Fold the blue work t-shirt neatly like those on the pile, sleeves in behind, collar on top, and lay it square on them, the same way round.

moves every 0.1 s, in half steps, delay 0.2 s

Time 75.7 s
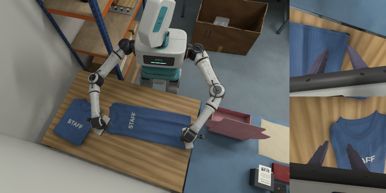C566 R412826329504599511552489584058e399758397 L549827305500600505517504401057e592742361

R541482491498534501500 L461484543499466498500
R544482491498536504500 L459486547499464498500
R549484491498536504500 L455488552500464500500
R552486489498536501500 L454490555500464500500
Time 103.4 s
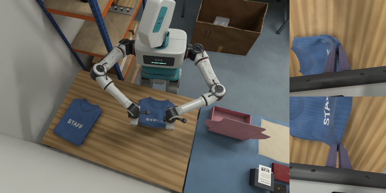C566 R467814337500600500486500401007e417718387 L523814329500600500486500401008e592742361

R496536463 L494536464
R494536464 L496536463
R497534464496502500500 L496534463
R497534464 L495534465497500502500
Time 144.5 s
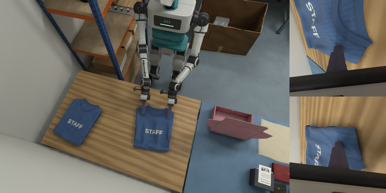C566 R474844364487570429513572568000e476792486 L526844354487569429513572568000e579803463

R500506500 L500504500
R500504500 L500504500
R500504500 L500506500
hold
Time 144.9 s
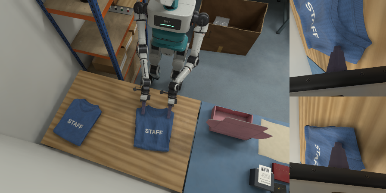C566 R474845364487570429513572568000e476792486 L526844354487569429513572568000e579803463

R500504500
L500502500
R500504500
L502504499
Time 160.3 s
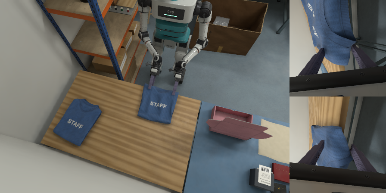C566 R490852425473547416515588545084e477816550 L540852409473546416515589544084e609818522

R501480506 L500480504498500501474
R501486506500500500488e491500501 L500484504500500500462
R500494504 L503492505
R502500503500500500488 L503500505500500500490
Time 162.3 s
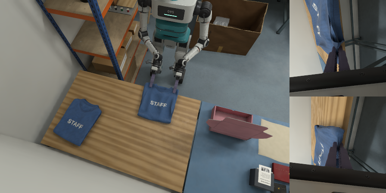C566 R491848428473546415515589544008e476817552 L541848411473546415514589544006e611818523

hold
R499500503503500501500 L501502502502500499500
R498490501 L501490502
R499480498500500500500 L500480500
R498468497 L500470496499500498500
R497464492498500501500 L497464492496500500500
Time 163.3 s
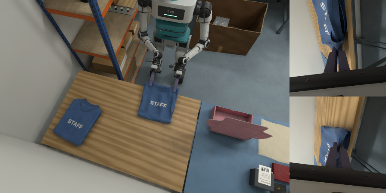C566 R490838426473545415514589543007e475816550 L541838409473545415514589543005e612817520

R492460479497500499500e496494479 L493460478497500502500
R492462476496500500500e498492478 L493462478496500500500
R492466476 L493466478
R492472479 L493472478498498501500
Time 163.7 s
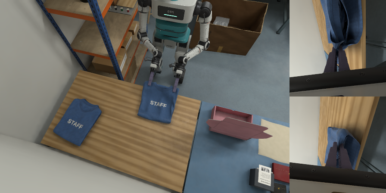C566 R488830421473543414513590541007e474815546 L539830405472543414513590541005e611816515

R492478484498500501500 L496478482
R495486492 L496488490498500501500
L498494497
R500500500
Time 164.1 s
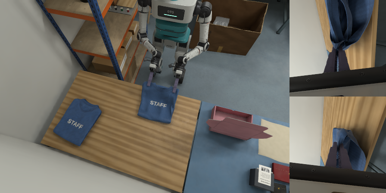C566 R487824417472542413513591540007e474813542 L538824401473542413513591540005e609815510

hold
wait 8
R503510508 L503510508
R505522516 L505522516
R507528519502500499500 L507528519502500499500
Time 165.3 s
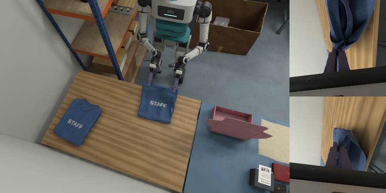C566 R487824417472542413513591540007e474813541 L538824401473542413513591540005e609815510

R507532519 L508532521
R508536521503500501500e499506517 L507536522502500499500
R509540522e499506517 L507540522502500499500
R508540521502500499500 L505538520502500499500
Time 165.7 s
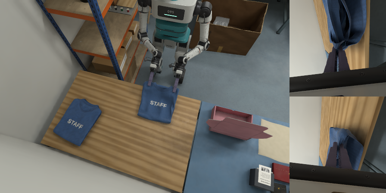C566 R488830421473543414513590541007e475815546 L539830405473543414513590541005e610816514

R507540519503500498500 L505538520
R505538516 L504538518503500501500
R506536513502500499500 L505536516
R505532511502500499500 L505532511502500499500
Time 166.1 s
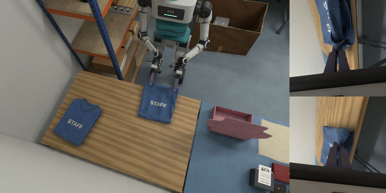C566 R490838426473545415513589543007e475816550 L541838409473544414514590542005e612817520

R504528510503500501500 L504530510502500499500
R503526508e498500501 L501526506502500499500
R503520505502500499515 L502520503502500499516
R499506503 L501506502
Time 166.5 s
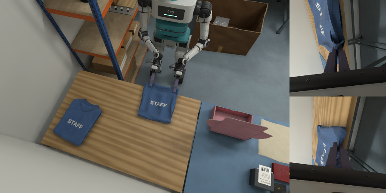C566 R491846428473546416514589544007e476817552 L541846412473546415514589543005e612817523

R500494500502500499529 L501498502502500499530
R499490498 L500494500
R500488500500500500529 L500488500502500499531e499500498
R503488508 L503486508e503500508
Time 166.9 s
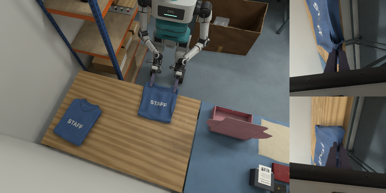C566 R491847429473547416514588545016e475817553 L542847413473546415515589544012e612817524

R506490517500500500507 L506490517500500500508e508500516
R509494530 L511494529
R511496536500500500512 L512496535500500500512
R512500538498500501500 L512500538498500501500
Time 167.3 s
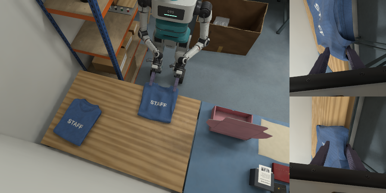C566 R492845430473547416514588545052e475817554 L542845414473547416515588544051e613817525

R512504535497500502520 L511506536497500502520
R511512529494500501500e499504529 L509510530494500501500
R508516521492500503522e498502523 L507516522492500503522
R502524511490500504500e500502514 L504524510490500504500
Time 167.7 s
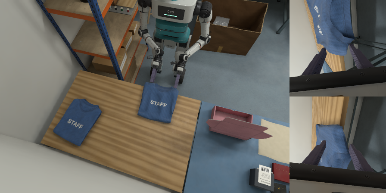C566 R494845438473546416514589544074e476819561 L545845422473546415514589544074e616817533

R500530500492500503519e503502508 L502530499490500504519
R497532492494500501500e504500495 L496530490494500501500
R496528486494502501500 L496528486496500500500
R495516489 L496516490
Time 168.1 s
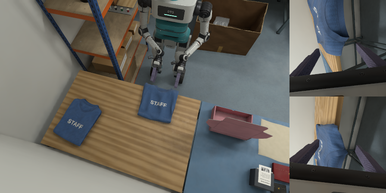C566 R495850441472540413512592538124e476819565 L546850425472539412512592537124e614817540

R498506497
L500500500
hold
hold
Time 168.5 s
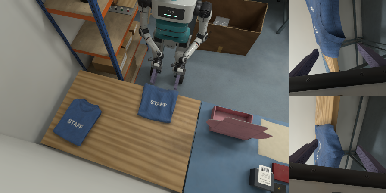C566 R494854439471537412511593535124e477819563 L545854423472537412512593535124e611818541

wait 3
R499500494500494500500 L496500493500510500500
R497498488500490500500e492500503 L493500488501522502500
R494498487502490499500e496500505 L493500485501526502500
R497498488502492499500e495500503 L494500487500526500500
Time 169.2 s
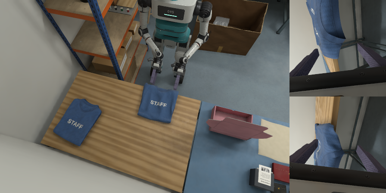C566 R494854439473537411511593536124e476819563 L545854423469537413513593535124e613818539

R494498487500492500500e493500500 L494500487500526500500
R494500487500490500500e491500501 L494500487501524502500
L497500492502516499500
L499500498502506499500
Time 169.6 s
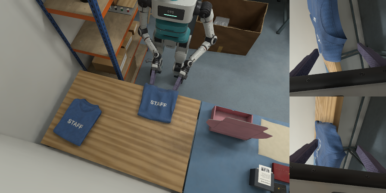C566 R493853436479538410509593537124e475819564 L543853419453537420519593532124e627813525

hold
R500500500
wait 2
Re498506501 L500498500e503506501
Re497514499 Le506510499
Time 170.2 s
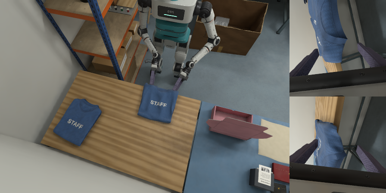C566 R493853435481538409508593537124e474819564 L543853418447538424521593531124e632810520

R500498500e496518500 Le510512494
Re496522500 Le514514492
Re494526499 Le514516492
Re492530498 Le514520489
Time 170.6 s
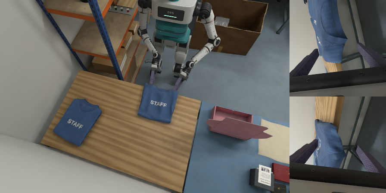C566 R493853435481538409508592537124e473821564 L543853418447538424521593531124e633812519

Re493532497 L500498500e516522488
Re493536497 Le517524485
Re494538494 Le517524485
Re494538494 Le515526483
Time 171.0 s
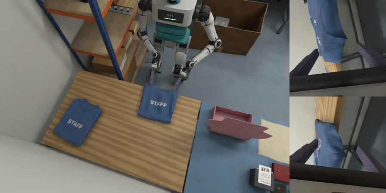C566 R493853435482538409508592537124e472828563 L543853419447538424521593531124e636816517

Re496538493 Le514526484
Re496538493 Le514526484
Re497538492 Le512526485
Re497538492 Le512526485
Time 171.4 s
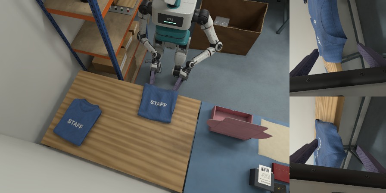C566 R493853435482538409508592537124e471836562 L543853419447538424521593531124e640822513

Re498538489 Le511526484
Re498538489 Le509526485
Re500538488 Le509526485
Re499538487 Le508526483
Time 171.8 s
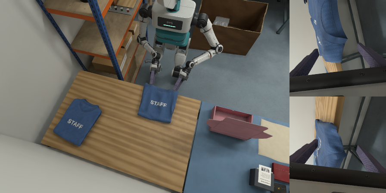C566 R493853435482538409508592537124e470844560 L543853418447538424521593531124e642828510

Re499536487 L500502500e508526486
Re500528488 Le505522490
Re502522492 Le504516491
R500502500e501516494 Le503512493
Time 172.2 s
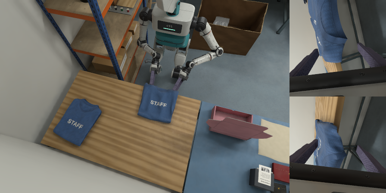C566 R493853435482538409508592537124e470853557 L543853419447538424521593531124e644834507

Re500512496
hold
hold
hold
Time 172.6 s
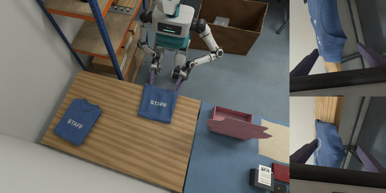C566 R493853435482538409508592537124e470857556 L543853419447538424521593531124e644837505

hold
R496502490494500501496 L495502492493500504496
R495500480486500504490 L491500482488500507490
R492500472482500504500 L489498474486500511500
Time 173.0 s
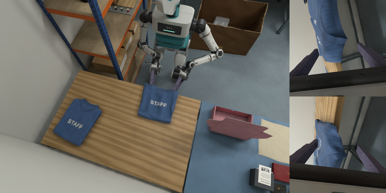C566 R493853435481537409508593536124e470857556 L543853418447537424521593530124e644837505

R491498470477500505484 L488498472482500513484
R491498470477500505500 L488500472480500513500
R492498472477500505496 L488498472480500513496
R493498474479500504500e505502497 L489496474483500511500
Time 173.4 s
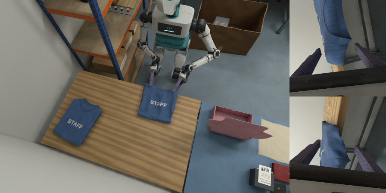C566 R491853428480523405504597522108e470857557 L540853413444523420513597519108e640842509

R495500480485500502500e504502495 L493500481487500510500
R497500488492500503500 L496500490
hold
hold
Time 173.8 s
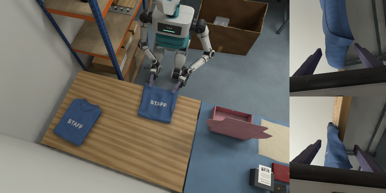C566 R490853423479509403502600509104e472857556 L538853408443509418505600508104e631849514

hold
R490498473499500498500 L489500471499500498497
R482498448499500498496 L482500445499498498496
R483500450e510492463 L483500447
R488500465502500499471e517496478 L488500465500500500500
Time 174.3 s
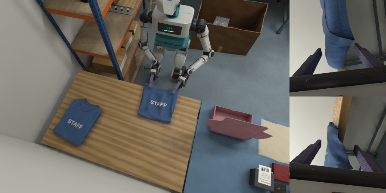C566 R489852421479508402502600508104e472857555 L537853405443509418505600507104e629850513

R496500482e514498489 L494500483
R497502492500500500463 L497500492500500500460
R499502498 L499502498500500500460
R499502498 L499502498500500500471
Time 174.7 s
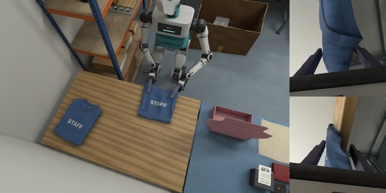C566 R486852412480509403502600509075e475856549 L534853397443509418505600507100e625849506

hold
hold
hold
hold
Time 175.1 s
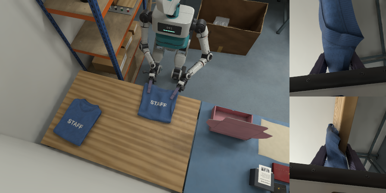C566 R486853412479509403502600508050e475856548 L534853396443508418505600507049e625849505

R500502500 L500502500
R500504500 L500504500
R500504500 L500506500
R500504500
R500504500 L500504500
R500504500
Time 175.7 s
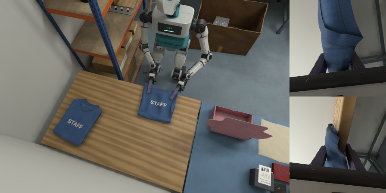C566 R486853412479508403502600508050e476856548 L534853396443508418505600507050e624849506

R500504500 L500504500
R500504500
R500504500
hold
